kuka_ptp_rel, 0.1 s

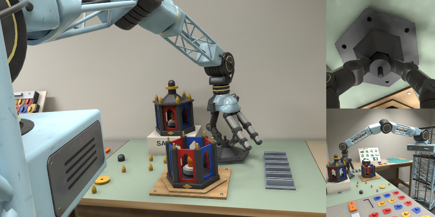R joints 8 76 -29 50 31 60 97, 900 -318 64, -2 -3 -100, -64 -77 4, 25, tips 0 -26 175, 30 116 165, 0 22 177, -30 112 167. Torso joints 676. Camera -205 -253 423, 97 13 -20, 12 -99 -8

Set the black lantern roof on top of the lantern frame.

PTP_REL {A1 -1.08, A2 -2.30, A3 -0.67, A4 3.10, A5 0.42, A6 -0.28, A7 0.16}
GRIP(10.0)
SET_index({index_x 0.0, index_y -1.0, index_z 1.4})
SET_ring({ring_x 0.0, ring_y -1.3, ring_z 0.8})
